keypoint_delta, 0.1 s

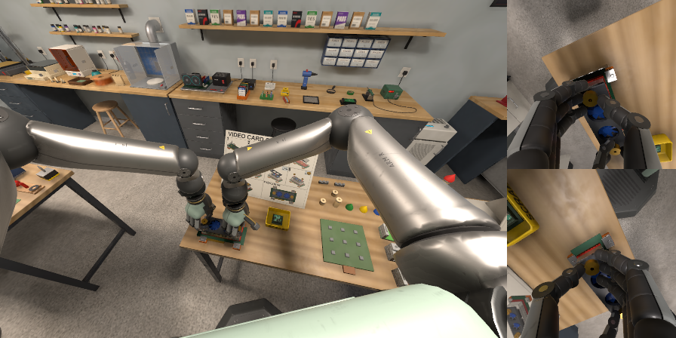R -58 616 285, -2 100 -3, -61 -3 -79, 20, tips 0 -18 145, 23 14 146, 0 19 147, -23 14 146. L -190 617 312, -2 100 -3, 61 4 79, 19, tips 0 17 145, 23 -14 146, 0 -19 147, -23 -13 145. Base. Head -10 46. Camera 702, 0 72 69, 100 0 0

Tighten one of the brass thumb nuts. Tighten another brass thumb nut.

R502500498495499481498500523t500506498i500499500m500495498r500499500 L502500498495499481499500523t500496499i500499501m500508498r500499501 B500500500
